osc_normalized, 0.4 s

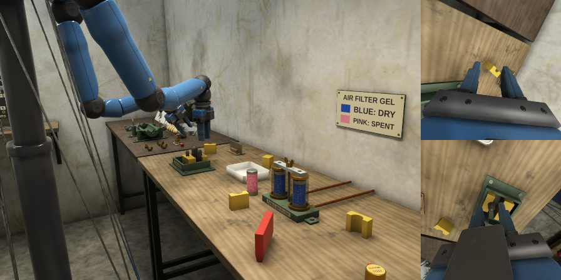R 526 28 144, 0 1 -100, -88 -47 0, 31. L 565 289 135, 56 8 -82, 82 6 57, 42. Base. Camera -118 -1172 451, 48 85 -23, 87 -50 -5

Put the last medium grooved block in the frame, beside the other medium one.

[0.000, 0.002, 0.000, 0.000, 0.000, 0.000, 0.35, 0.000, 0.000, 0.000, 0.000, 0.000, 0.000, 0.10, 0.165, 0.389, -0.147]
